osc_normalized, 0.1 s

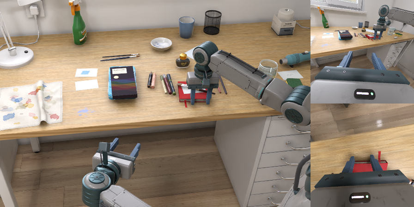R 615 -385 16, 0 0 -100, 76 65 0, 48. L 635 22 91, 31 -93 -18, -95 -32 0, 60. Camera 111 604 874, 46 -63 -62, -80 -59 1

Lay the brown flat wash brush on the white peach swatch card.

[0.046, -0.040, -0.001, 0.000, 0.000, 0.000, 0.13, 0.000, 0.000, 0.000, 0.000, 0.000, 0.000, -0.08]
